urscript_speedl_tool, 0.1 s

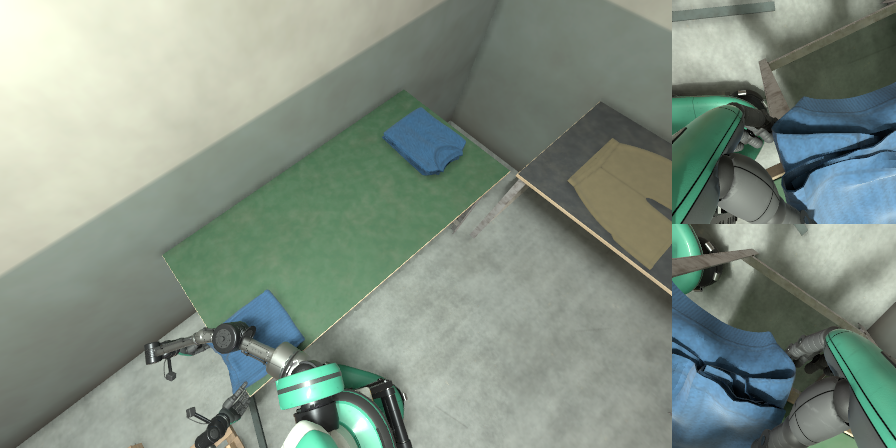R -568 1361 114, 78 38 50, -30 92 -24, 85, tips 15 -2 126, 21 96 126, 4 99 126, -12 99 122, -28 99 105. L -411 1369 -64, 49 37 79, 30 -92 24, 90, tips 15 6 125, 21 -99 125, 4 -100 125, -12 -101 122, -28 -100 104. Base. Camera 1366, -4 91 42, 100 4 0

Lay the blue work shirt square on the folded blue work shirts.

speedl(in_tool([0.005, -0.022, -0.014, 0.00, 0.00, 0.00]), a=5) # right
rq_move(34) # right
set_thumb([0.000, -0.009, -0.002]) # right
set_index([0.000, 0.000, 0.000]) # right
set_middle([0.000, 0.000, 0.000]) # right
set_ring([0.000, -0.026, 0.000]) # right
set_little([0.000, 0.000, 0.000]) # right
speedl(in_tool([0.009, 0.024, -0.012, 0.09, -0.02, -0.02]), a=5) # left
rq_move(43) # left
set_thumb([0.001, -0.087, 0.003]) # left
set_index([0.000, 0.037, 0.011]) # left
set_middle([0.000, 0.032, -0.011]) # left
set_ring([0.000, 0.028, -0.003]) # left
set_little([0.000, 0.022, 0.011]) # left
set_base([0.000, 0.000, 0.00])
